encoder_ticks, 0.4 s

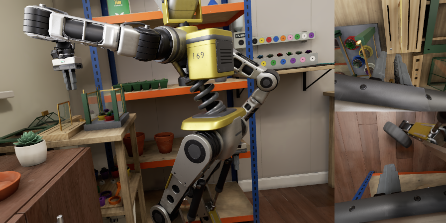R joints -57 10 4 99 -158 48 -150, -24 -270 528, -9 11 -99, 64 77 3, 0. L joints 115 53 -107 97 -75 92 -26, 454 272 1019, 0 0 -100, 93 38 0, 16. Torso joints 380. Base. Camera -469 763 1033, 63 -76 -17, -77 -62 -10
1394,2165,2098,3178,250,2597,339,0,3361,2656,834,3154,1197,3094,1753,16,380,0,0,2048

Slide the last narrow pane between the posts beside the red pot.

1394,2165,2098,3179,251,2597,339,0,3371,2718,794,3150,1175,3085,1858,16,380,0,0,2048
